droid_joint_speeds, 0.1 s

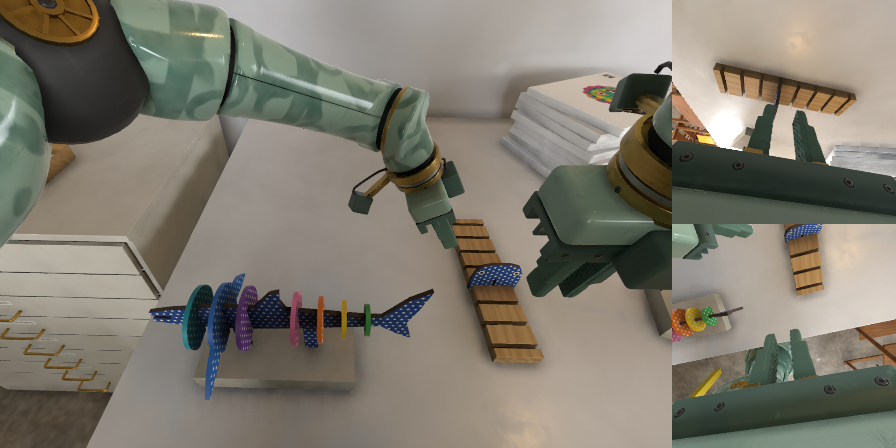R joints 118 53 -78 139 -114 123 46, 331 -193 252, 17 -2 -98, -3 -100 2, 16. L joints 121 -11 -128 68 -39 46 -56, 504 -165 140, 0 -50 -86, 100 -2 2, 23. Torso joints 315. Base. Head 0 43. Camera 158 4 485, 73 0 -69, 0 -100 0

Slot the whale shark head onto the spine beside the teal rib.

[0.00, -0.04, -0.01, -0.02, -0.01, 0.00, 0.01, 0.85, -0.01, 0.02, 0.00, 0.00, 0.00, 0.00, -0.02, 0.79, 0.000, -0.006, -0.186, 0.00, 0.00, 0.00]
